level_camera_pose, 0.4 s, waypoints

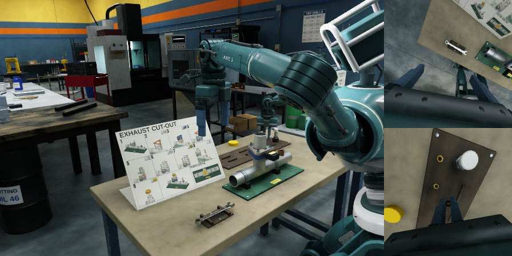R 406 509 1480, 0 100 0, 93 0 -37, 12. L 55 218 751, 0 100 0, 60 0 80, 110. Base. Camera 554, -1 28 96, 100 4 0
R602627620500600500593500463012 L514555438500600500560500580110 B500500500

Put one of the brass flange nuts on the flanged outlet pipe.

R595602590500600500589500455010
